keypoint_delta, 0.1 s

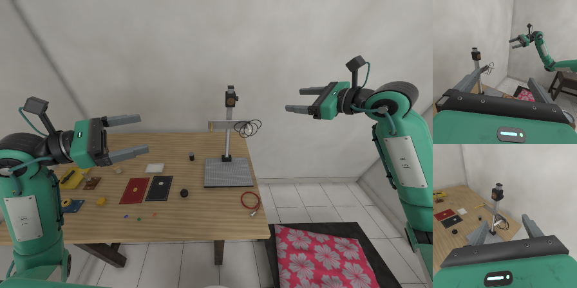R 262 218 474, -57 33 75, 67 -35 66, 77. L -189 223 303, 89 7 46, 45 11 -89, 110. Camera 722, 0 65 76, 100 0 0

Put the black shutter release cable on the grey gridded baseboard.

R498533543505522479477526483 L500500500500500500500500500
